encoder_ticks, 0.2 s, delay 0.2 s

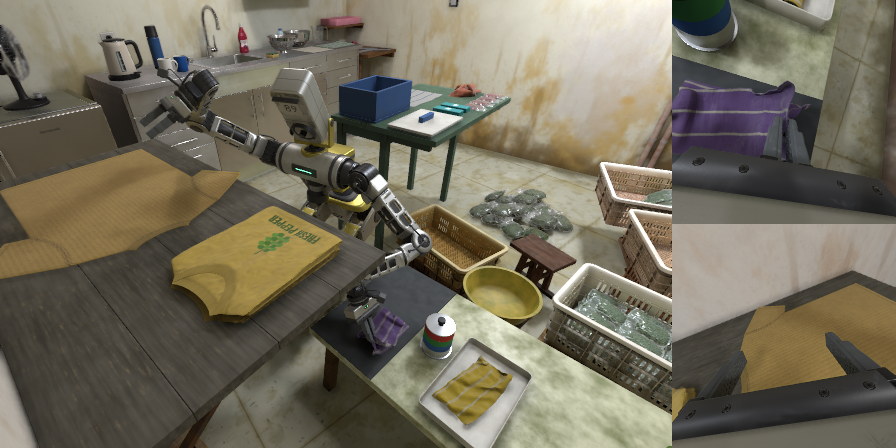R joints 130 33 -77 86 60 -106 -120, 514 -226 681, 81 -35 -46, -39 -92 1, 110. L joints -1 52 -11 111 21 -96 -77, 368 447 75, 15 46 -88, 98 -16 8, 7. Torso joints 46. Base. Camera 1018 773 1003, -68 -47 -56, -56 83 -2
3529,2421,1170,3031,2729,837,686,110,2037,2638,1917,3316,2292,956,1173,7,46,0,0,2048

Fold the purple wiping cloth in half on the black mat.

3528,2422,1169,3033,2729,837,687,110,1952,2705,2045,3406,2363,953,1174,6,46,0,0,2048
